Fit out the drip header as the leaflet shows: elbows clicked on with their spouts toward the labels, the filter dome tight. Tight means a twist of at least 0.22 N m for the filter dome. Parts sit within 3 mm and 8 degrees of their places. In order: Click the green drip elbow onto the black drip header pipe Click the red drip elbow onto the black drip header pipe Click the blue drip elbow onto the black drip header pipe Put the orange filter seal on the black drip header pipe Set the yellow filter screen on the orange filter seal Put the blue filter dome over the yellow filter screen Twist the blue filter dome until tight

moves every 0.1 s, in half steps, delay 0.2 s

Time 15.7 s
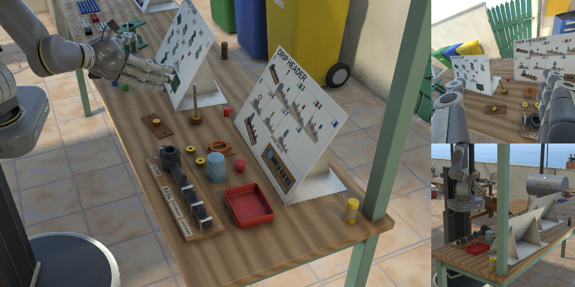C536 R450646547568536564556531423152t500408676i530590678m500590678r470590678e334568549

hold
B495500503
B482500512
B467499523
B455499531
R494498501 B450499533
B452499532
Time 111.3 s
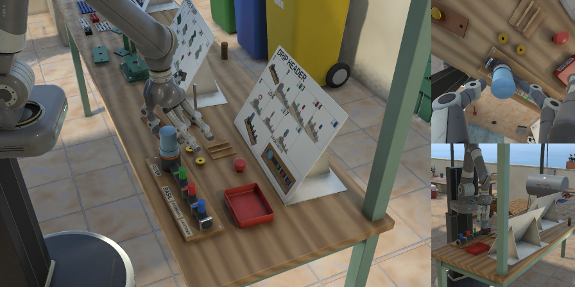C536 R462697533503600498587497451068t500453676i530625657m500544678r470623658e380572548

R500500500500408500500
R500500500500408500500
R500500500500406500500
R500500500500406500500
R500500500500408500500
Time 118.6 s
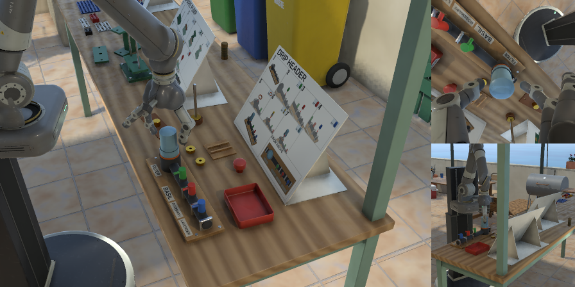C536 R461698533497600502411497546075t500449676i530620661m500547678r470620661e385574557

Ri500502498r500502498
Ri500503497r500505496
Ri500503497
Ri500505496r500503497
R500496500
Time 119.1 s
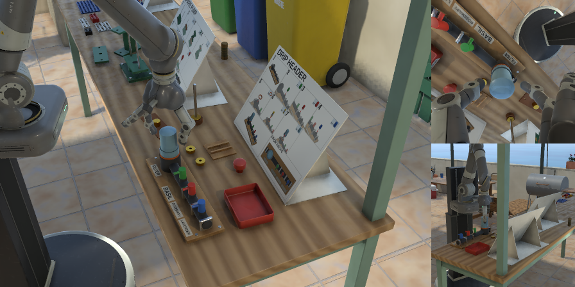C536 R461698533497600502411497546074t500450676i530621660m500547678r470623658e385574557

R500474500i500505496
R500450500500496500500i500504497
R500428500498482500500i500502498
R500420500494464501500t500499500m500501500
R500436502488440503500
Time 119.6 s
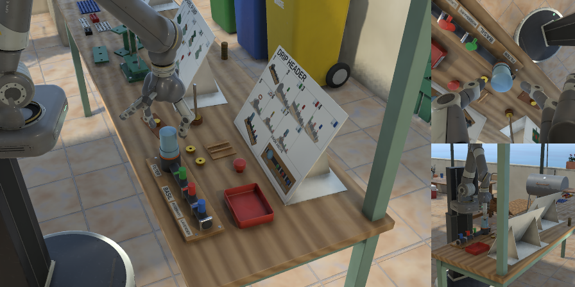C536 R461690533497600501410497544074t500450676i530625657m500547678r470625657e382573555

R500460502486420502500m500502500
R499472504485412500500
R499472502485412498500t500499500
R496470501486414493500m500501500
R498472500487414491500t500498500m500501500
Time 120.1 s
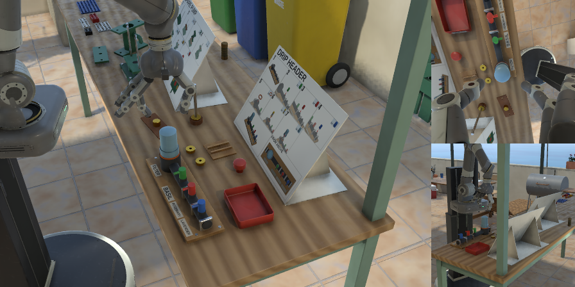C536 R461676533501599489402499478076t500449676i530623659m500549678r470625657e371570552

R496474499489420490500
R498476500492428492500t500499500m500501500
R498482500496444493500
R500488500499462494500
R500494498499482496500
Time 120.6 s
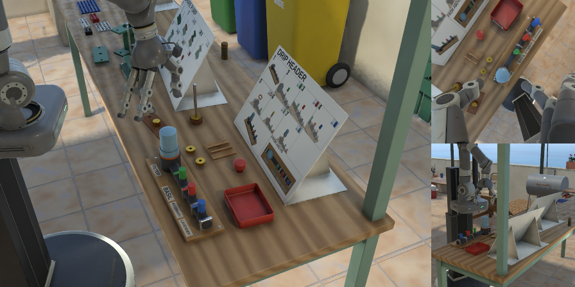C536 R461669533520597486445500417078t500448676i530623659m500550678r470625657e356568544

R500498500
hold
hold
hold
hold
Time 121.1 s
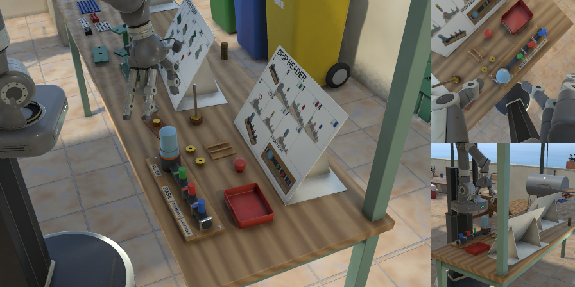C536 R461668533523597488455500411079t500448676i530623659m500550678r470625657e352568542

hold
hold
hold
hold
hold
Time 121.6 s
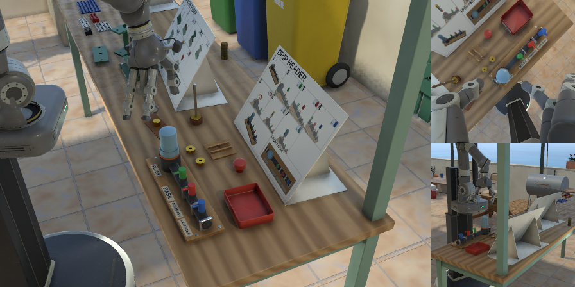C536 R461668533523597488455500411079t500448676i530623659m500550678r470625657e352568542

hold
hold
hold
hold
hold
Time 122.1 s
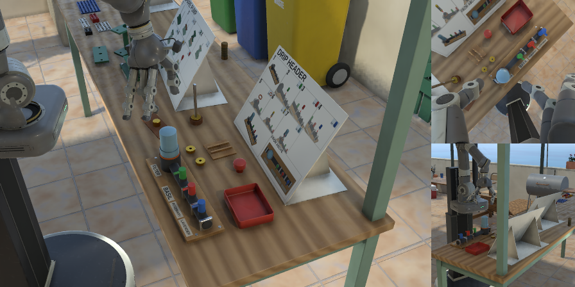C536 R461668533523597488455500411079t500448676i530623659m500550678r470625657e352568542

done
